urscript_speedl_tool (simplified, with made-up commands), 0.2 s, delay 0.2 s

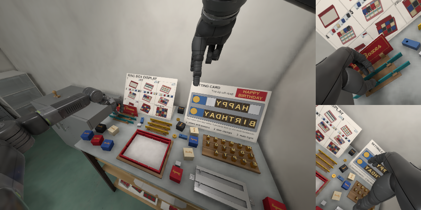R 109 104 304, 1 100 0, 25 0 97, 96, tips 15 -12 123, 24 105 124, 6 106 125, -10 40 66, -21 39 59. L -272 450 563, 2 100 4, -43 5 -90, 14, tips 15 -32 124, 23 -61 126, 6 -61 125, -10 -40 66, -22 -39 60. Base. Head 15 31. Camera 544, -1 58 82, 100 2 0

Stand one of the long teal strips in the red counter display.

right: speedl(in_tool([0.000, 0.000, 0.000, 0.00, 0.00, 0.00]), a=5)
right: rq_move(0)
right: set_thumb([0.000, 0.000, 0.000])
right: set_index([0.000, 0.000, 0.000])
right: set_middle([0.000, 0.000, 0.000])
right: set_ring([0.000, 0.000, 0.000])
right: set_little([0.000, 0.000, 0.000])
left: speedl(in_tool([-0.005, -0.001, 0.040, 0.00, 0.00, 0.00]), a=5)
left: rq_move(217)
left: set_thumb([0.000, 0.000, 0.000])
left: set_index([0.000, 0.000, 0.000])
left: set_middle([0.000, 0.000, 0.000])
left: set_ring([0.000, 0.000, 0.000])
left: set_little([0.000, 0.000, 0.000])
set_base([0.000, 0.000, 0.00])
set_head([0.00, 0.00])
